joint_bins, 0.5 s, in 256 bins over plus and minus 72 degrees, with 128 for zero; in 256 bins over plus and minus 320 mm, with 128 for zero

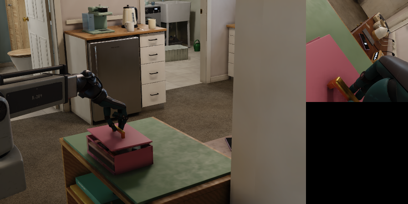R joints -23 83 48 -34 -60 39, 634 151 948, -4 -24 -97, 99 -16 0, 10, tips 16 35 122, 23 60 122, 6 59 123, -8 29 64, -17 31 57. Torso joints 704. Base. Camera -325 -1131 1554, 64 71 -30, 74 -67 -3

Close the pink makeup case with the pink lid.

127 127 130 129 128 121 0 128 128 128 128 128 128 128 128 128 128 128 128 128 128 128 128 128 128 128
